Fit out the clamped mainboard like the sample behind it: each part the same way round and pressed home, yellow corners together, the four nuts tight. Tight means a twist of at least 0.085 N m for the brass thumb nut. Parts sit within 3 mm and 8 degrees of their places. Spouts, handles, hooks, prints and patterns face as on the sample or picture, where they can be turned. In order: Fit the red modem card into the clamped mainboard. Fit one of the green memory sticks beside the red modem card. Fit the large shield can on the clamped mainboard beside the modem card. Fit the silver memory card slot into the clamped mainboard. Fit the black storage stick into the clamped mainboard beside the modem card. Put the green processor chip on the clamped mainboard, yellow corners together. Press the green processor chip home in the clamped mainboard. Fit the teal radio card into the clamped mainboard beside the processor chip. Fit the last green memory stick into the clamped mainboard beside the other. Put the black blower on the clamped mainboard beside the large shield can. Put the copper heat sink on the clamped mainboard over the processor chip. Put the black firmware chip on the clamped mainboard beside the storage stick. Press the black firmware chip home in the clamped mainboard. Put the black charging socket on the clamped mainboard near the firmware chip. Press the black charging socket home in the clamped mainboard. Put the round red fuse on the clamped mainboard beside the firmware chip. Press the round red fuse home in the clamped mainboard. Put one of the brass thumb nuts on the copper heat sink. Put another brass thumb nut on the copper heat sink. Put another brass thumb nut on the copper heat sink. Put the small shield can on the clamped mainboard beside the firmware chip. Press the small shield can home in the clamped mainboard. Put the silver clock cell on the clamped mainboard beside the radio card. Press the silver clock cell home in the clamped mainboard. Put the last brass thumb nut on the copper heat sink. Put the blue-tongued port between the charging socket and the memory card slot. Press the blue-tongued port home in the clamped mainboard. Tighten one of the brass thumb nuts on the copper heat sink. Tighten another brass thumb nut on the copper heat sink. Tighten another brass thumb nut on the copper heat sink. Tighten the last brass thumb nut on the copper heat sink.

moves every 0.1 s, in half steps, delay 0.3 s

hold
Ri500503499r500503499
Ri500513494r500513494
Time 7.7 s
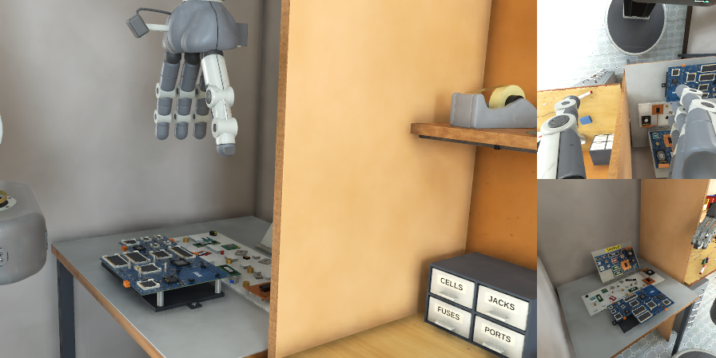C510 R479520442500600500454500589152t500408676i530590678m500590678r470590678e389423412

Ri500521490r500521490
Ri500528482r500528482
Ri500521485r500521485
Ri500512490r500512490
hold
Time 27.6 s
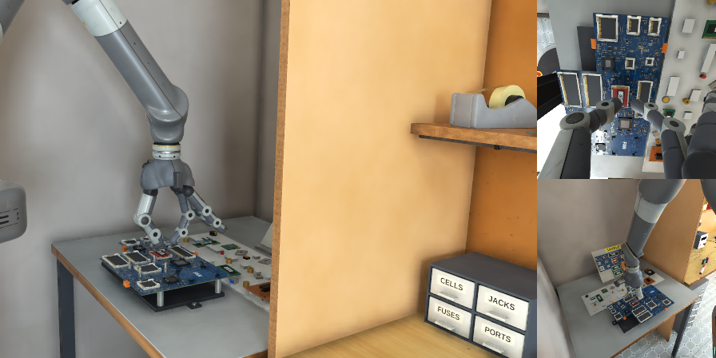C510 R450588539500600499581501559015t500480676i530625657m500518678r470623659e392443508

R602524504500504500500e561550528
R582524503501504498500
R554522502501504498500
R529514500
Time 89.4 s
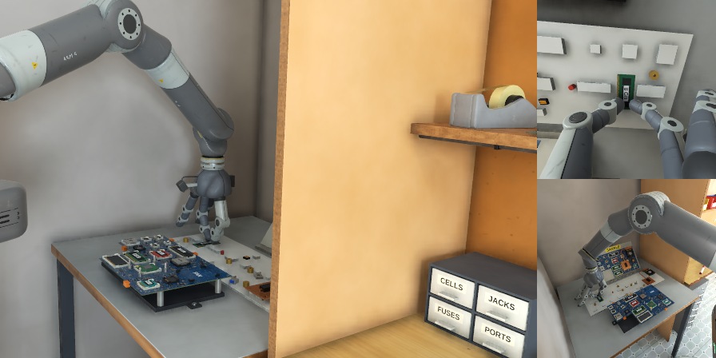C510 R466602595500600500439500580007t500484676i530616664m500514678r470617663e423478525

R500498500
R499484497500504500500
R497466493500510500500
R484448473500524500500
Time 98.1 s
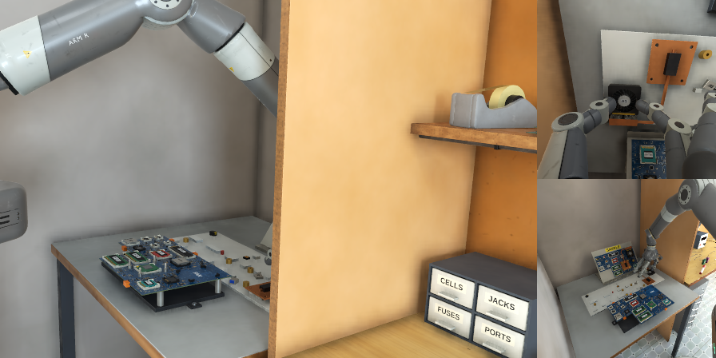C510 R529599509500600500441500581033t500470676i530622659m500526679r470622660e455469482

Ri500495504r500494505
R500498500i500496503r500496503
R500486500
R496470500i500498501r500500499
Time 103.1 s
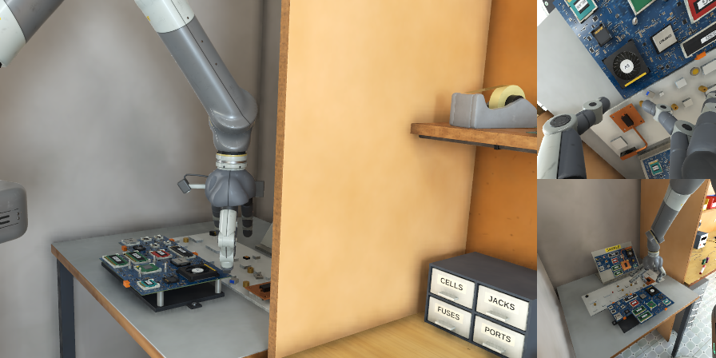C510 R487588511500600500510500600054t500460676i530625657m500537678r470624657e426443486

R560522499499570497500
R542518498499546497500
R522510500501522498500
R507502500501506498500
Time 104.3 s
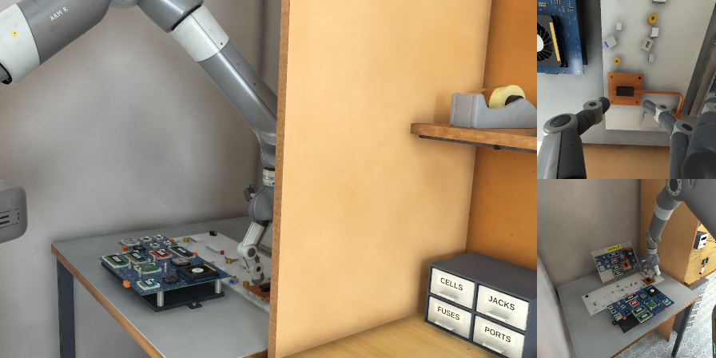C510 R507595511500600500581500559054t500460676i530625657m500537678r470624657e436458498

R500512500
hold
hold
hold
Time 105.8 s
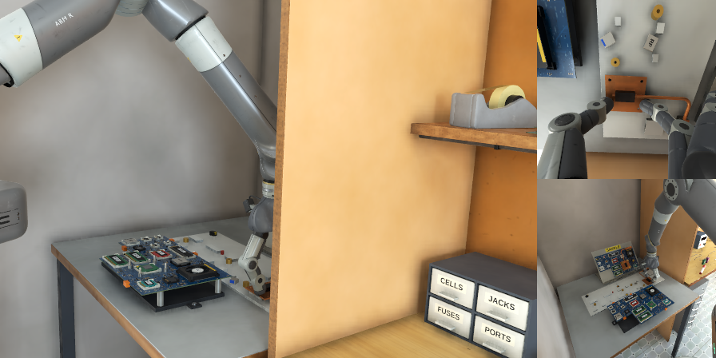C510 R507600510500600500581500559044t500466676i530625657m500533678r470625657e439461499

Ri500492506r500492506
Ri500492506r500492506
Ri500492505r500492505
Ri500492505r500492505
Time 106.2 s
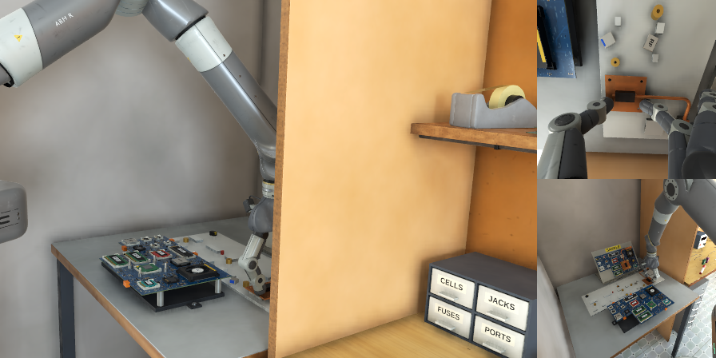C510 R507600510500600500581500559044t500466676i530618663m500533678r470618663e439461499

Ri500493505r500492505
Ri500492504r500492505
Ri500495503r500492505
Ri500500499r500494503
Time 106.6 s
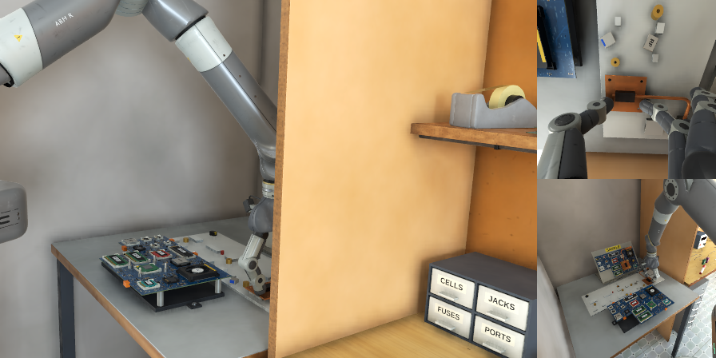C510 R507600510500600500581500559044t500466676i530607670m500533678r470608669e439461499

Ri500498501
hold
Ri500495502r500497501
hold
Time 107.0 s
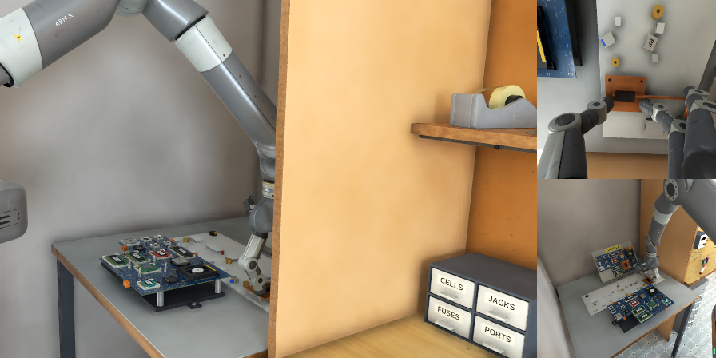C510 R507600510500600500581500559044t500466676i530601674m500533678r470599675e439461499

hold
Ri500497501
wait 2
R497486501
R494468501
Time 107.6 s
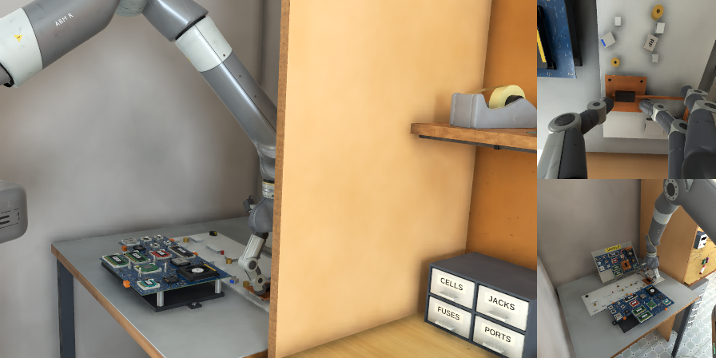C510 R507600510500600500581500559044t500466676i530596676m500533678r470595676e439461499

R477450502
R452440500
R422446499e433440493
R398458503
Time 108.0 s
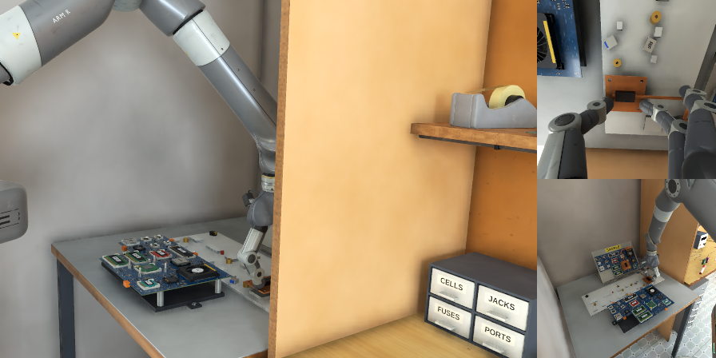C510 R506596511500600500581500559044t500466676i530595676m500533678r470595676e437459498

R385474504
R379484503
R379492503
R381496504
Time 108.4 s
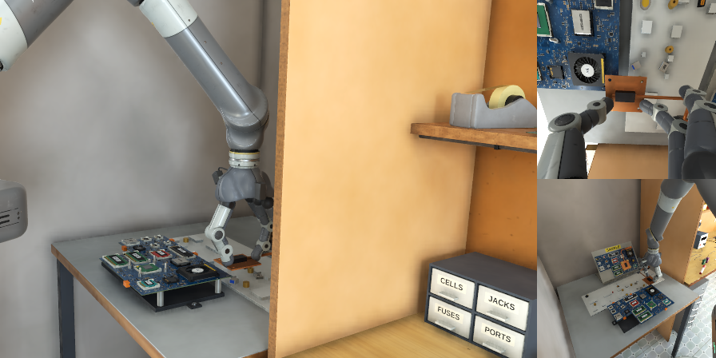C510 R485585511501600500581499559044t500466676i530595676m500533678r470595676e419443495

R386500503
R396500502
R421500501
R447500501
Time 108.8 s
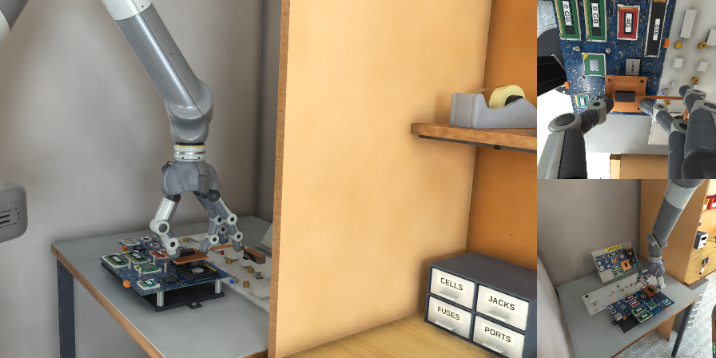C510 R458584512501600500581499559044t500466676i530595676m500533678r470595676e405435490

R473502501
R493500500
hold
hold
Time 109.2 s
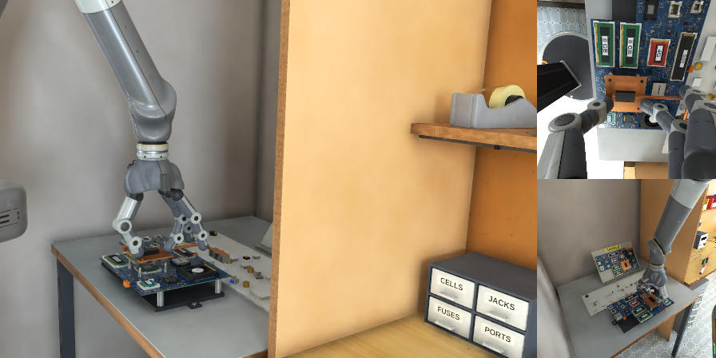C510 R446584512501600500581500559044t500466676i530595676m500533678r470595676e398432488

R500500500
R499504502
R499508502
R500510500500502500500
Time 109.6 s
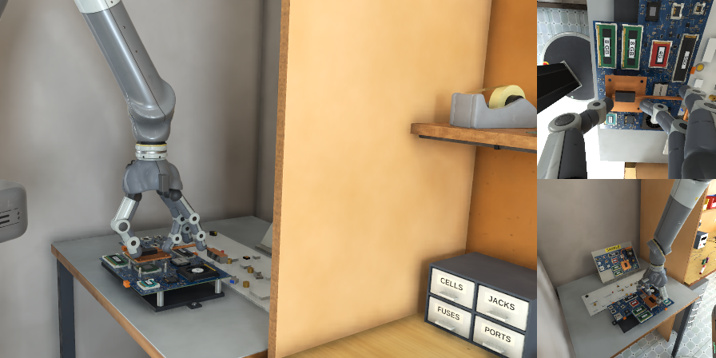C510 R446584512500600500581500559044t500466676i530595676m500533678r470595676e399432488

R500510500
R500510500
R500510500
R501510498
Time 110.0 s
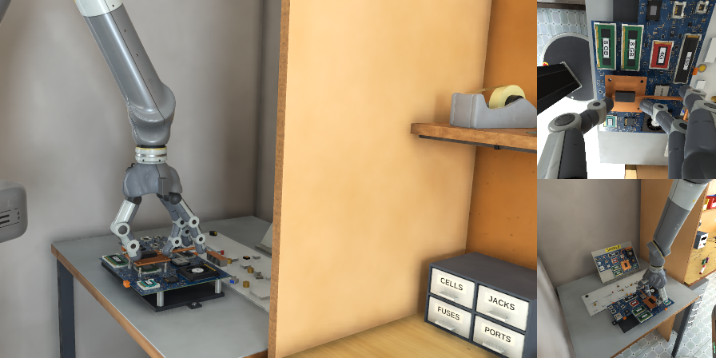C510 R445586512500600500581500558044t500466676i530595676m500533678r470595676e399433489

R500510500
R500510500
R500510500
R500510500
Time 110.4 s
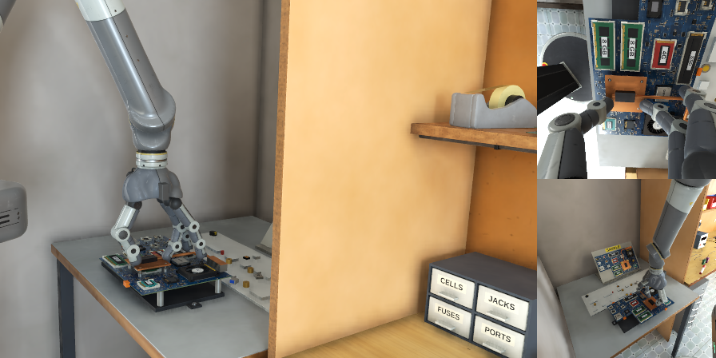C510 R446589512500600500581500558044t500466676i530595676m500533678r470595676e401434491

R500508500
R500498500
hold
R500500500
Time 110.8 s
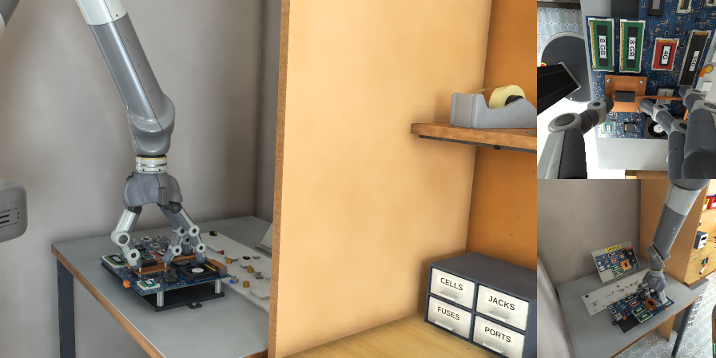C510 R446591512500600500581500558044t500466676i530595676m500533678r470595676e402435492

hold
hold
hold
R500500500t500528490
Rt500521493i500508496m500468488r500507496
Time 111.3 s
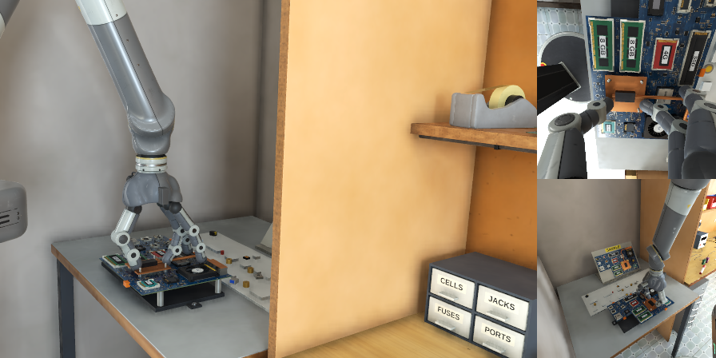C510 R446591512500600500581500558044t500466676i530595676m500533678r470595676e402435492

Rt500506498i500517491m500488497r500517491
Rt500495500i500525484m500503500r500522487
Rt500493500m500506500r500522485
Rt500493500i500514490m500507500r500515489
Rt500495500m500505500r500509492
Rt500498500i500505496
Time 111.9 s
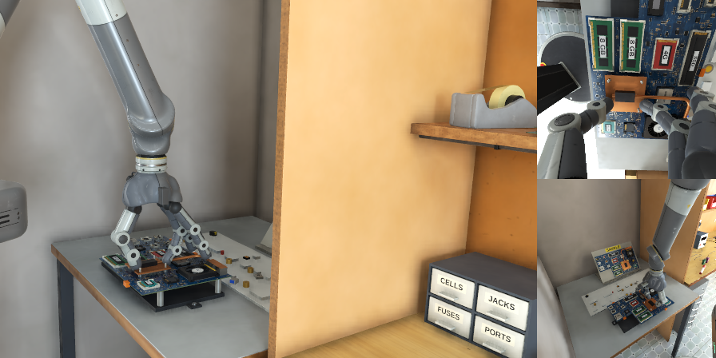C510 R446591512500600500581500558044t500465676i530609669m500533678r470609669e402435492

hold
Rm500499500r500501499
hold
hold
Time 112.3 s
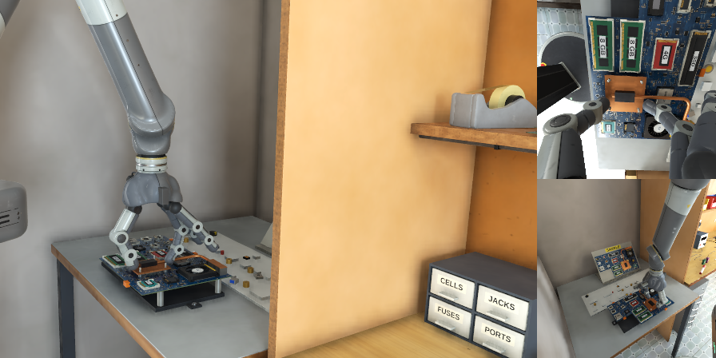C510 R446591512500600500581500558056t500459676i530623658m500539678r470624658e402435492

R500498500
R500482500
R500470500
R498476499
hold
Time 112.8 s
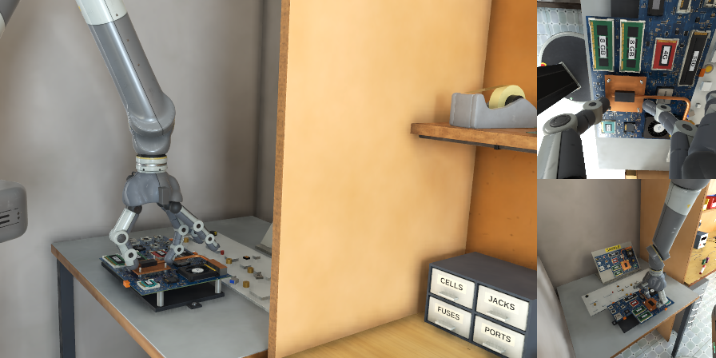C510 R446590512500600500581500558055t500459676i530625657m500538678r470625656e402435492

hold
hold
R502486501500502500500t500504500m500496500
R504470505500504500500t500505500m500495500
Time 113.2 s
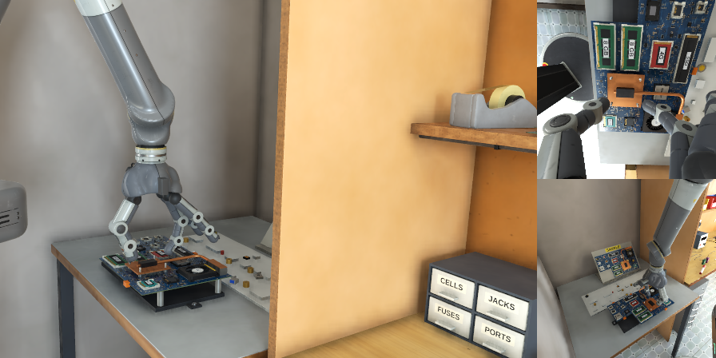C510 R446586512500600500581500558055t500459676i530625657m500538678r470625656e399432489

R508460513500508500500
R517460525500512500500t500505500m500495500
R529466540500514500500t500505500m500495500
R537476553500518500500t500505500
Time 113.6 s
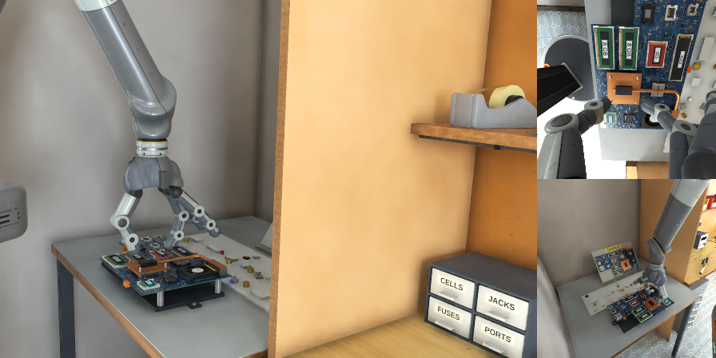C510 R446581513500600500583500555048t500463676i530625657m500534678r470625657e397431486

R542490560500520500500t500505500m500495500
R542502563500520500500t500505500m500496500
R543514562500520500500t500505500m500496500
R542522560500522500500t500505500m500496500
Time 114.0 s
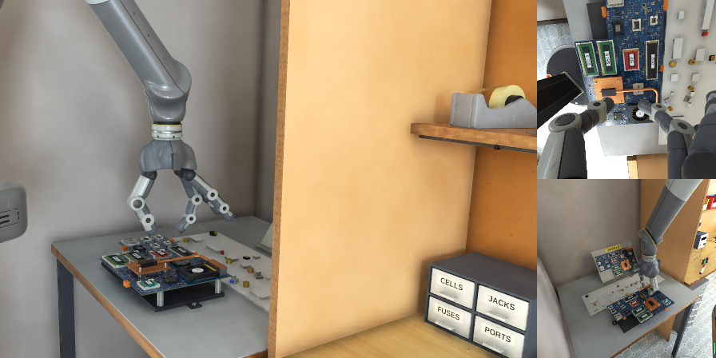C510 R454575524500600500590500544038t500468676i530625657m500529678r470625657e397433491

R541530558501522498500t500504500m500496500
R538538556501520498500t500504500m500496500
R535546549503518499500t500504500m500496500
R530550541503518499500t500504500m500496500
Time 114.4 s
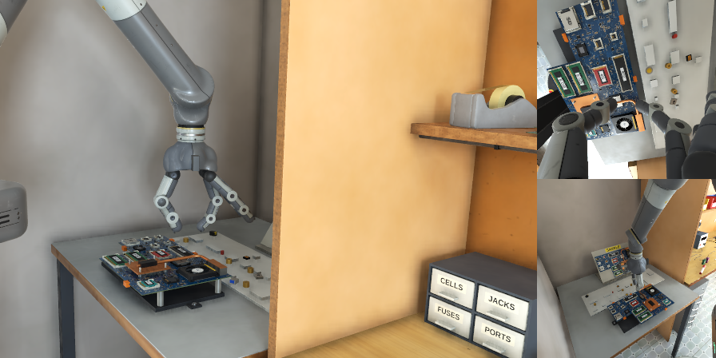C510 R462579536499600499595501530029t500473676i530625657m500525678r470625657e400439500

R523546531501516498500t500504500m500496500
R515540524501512498500t500504500m500496500
R511532517501508498500t500504500m500496500
R508524510t500504500m500496500
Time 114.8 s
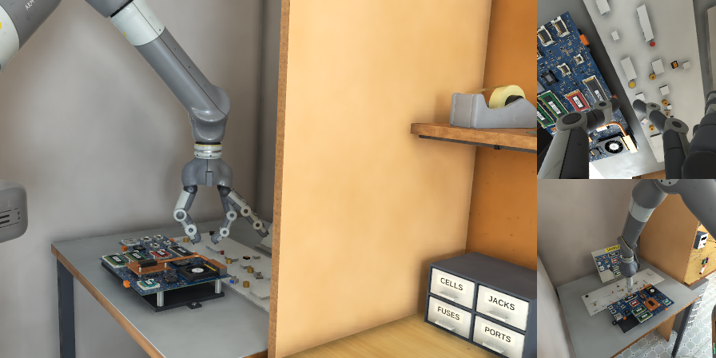C510 R469589546499600500599501516020t500477676i530625657m500520678r470625656e406450512

R505514503503502499500t500504500m500496500
Rt500504500m500496500
Rt500504500m500496500
Rt500504500m500495500
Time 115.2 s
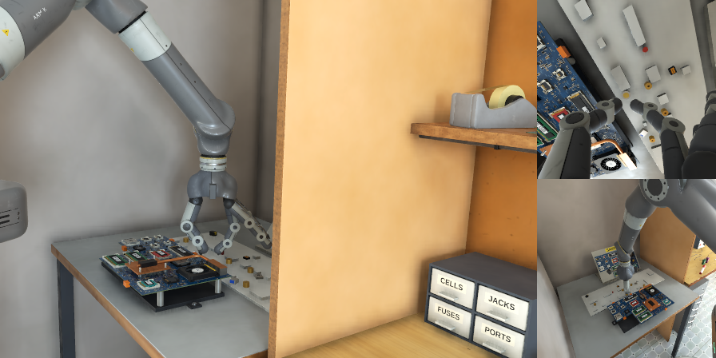C510 R472596550500600500599500511011t500481676i530625657m500516678r470625657e409457517

Rt500504500m500495500
Rt500504500m500495500
R499510502498500499500t500504500
R499520502t500504500
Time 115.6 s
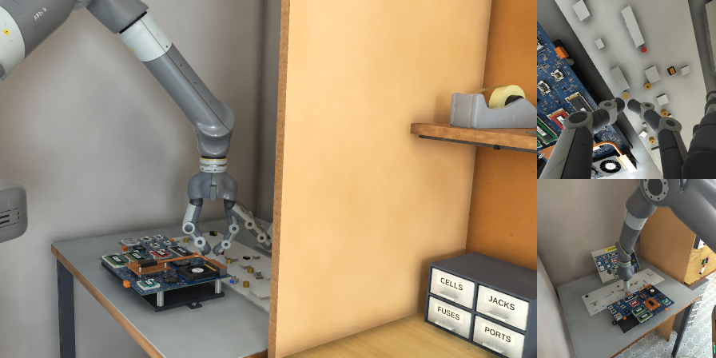C510 R472596550500600501599500511002t500485676i530625657m500511678r470625657e409457517

R499524502t500501500i500498502m500497499r500498502
R500522500t500501500i500496504m500496499r500497503
R500516500t500501499i500495504r500496504
R500510500i500495504r500495504
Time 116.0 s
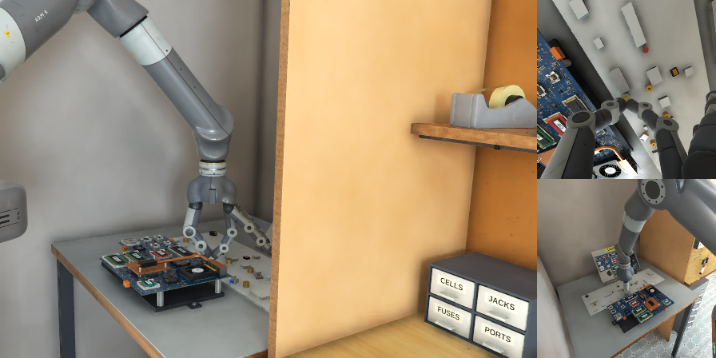C510 R472599550500600500599500511000t500488676i530625657m500509679r470625657e409458518

R500508500t500502499i500498501
R500506500i500499501r500497502
R510506499i500499501m500497499r500499501
R520506499
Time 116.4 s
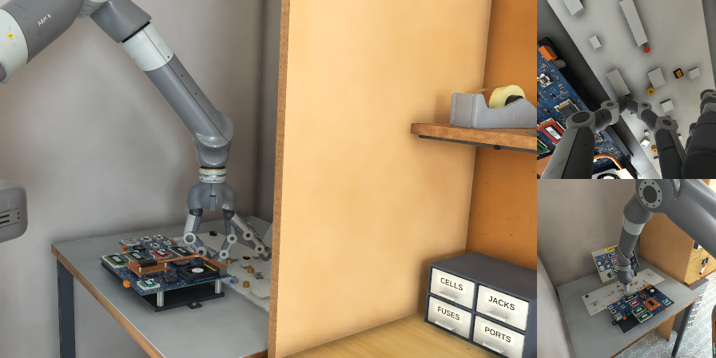C510 R472602550500600500599500511000t500488676i530619662m500508678r470620661e411460520

R527506499
R527506499
R529506500
R529504500
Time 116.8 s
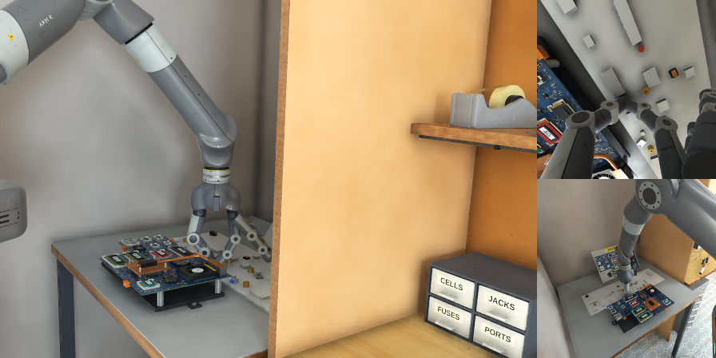C510 R474602550500600500599500511000t500487676i530618662m500506677r470618662e412461520

R529504500
R524506499e510516507
R516506498
R506502499
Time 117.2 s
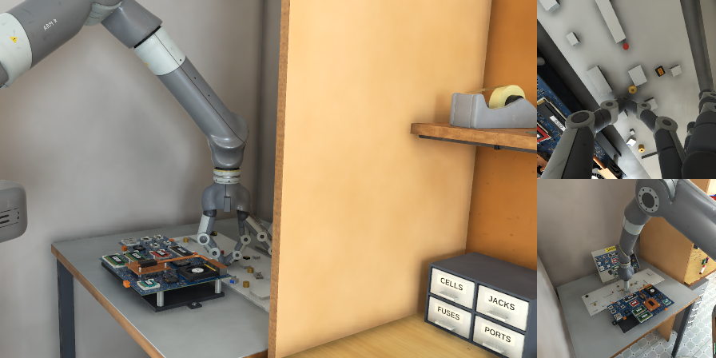C510 R480602550500600500599500511000t500487676i530618662m500506677r470618662e416464520

R501492498
R501476498
R500456500
R500444500
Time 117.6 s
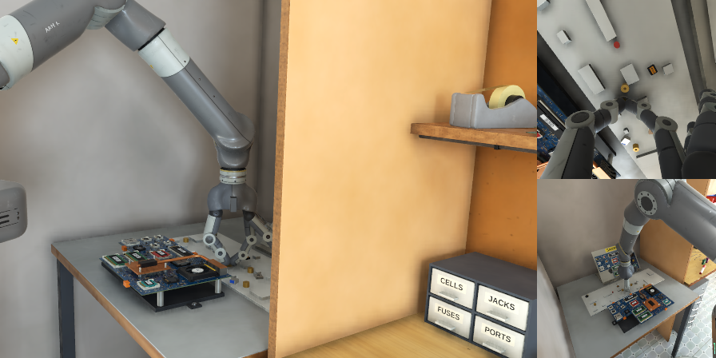C510 R483601550500600500599500511000t500487676i530618662m500507678r470618662e417465520

R500448500
R500462500
R500480500
hold
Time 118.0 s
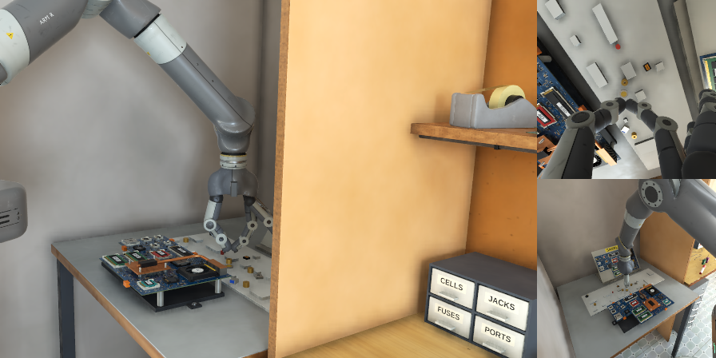C510 R483592550501600500599499511000t500487676i530618662m500507678r470618662e414460518

R500500500
hold
R501500498
R508504491
R518508483
